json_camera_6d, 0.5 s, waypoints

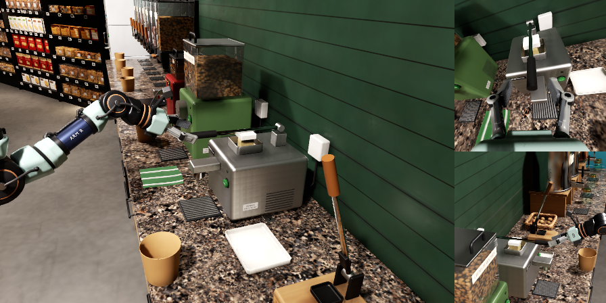R -111 -59 991, 79 26 55, 33 58 -74, 69. Camera 644, 3 -91 -42
{"arm": {"position": [-0.111, -0.059, 0.991], "rotation": [0.514, -0.772, -0.375, 0.332, 0.582, -0.743], "gripper": 0.069}}

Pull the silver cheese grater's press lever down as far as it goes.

{"arm": {"position": [-0.180, -0.079, 0.953], "rotation": [0.565, -0.753, -0.338, 0.329, 0.581, -0.744], "gripper": 0.096}}
